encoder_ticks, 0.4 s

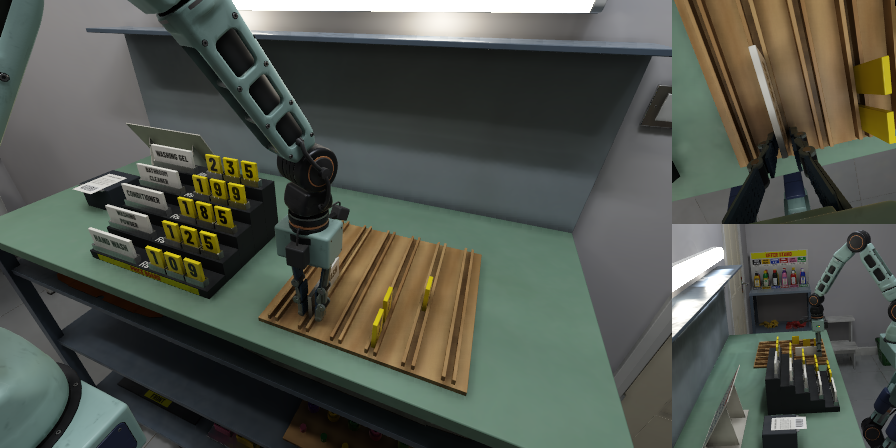R joints 23 27 -4 121 3 34 -27, 396 -177 38, -1 0 -100, -1 -100 0, 22. Torso joints 372. Base. Camera -7 -391 505, 78 32 -53, 39 -92 1
2305,2353,2006,3419,2077,2430,1736,22,372,0,0,2048

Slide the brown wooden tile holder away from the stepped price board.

2328,2417,2025,3296,2061,2481,1744,13,372,0,0,2048
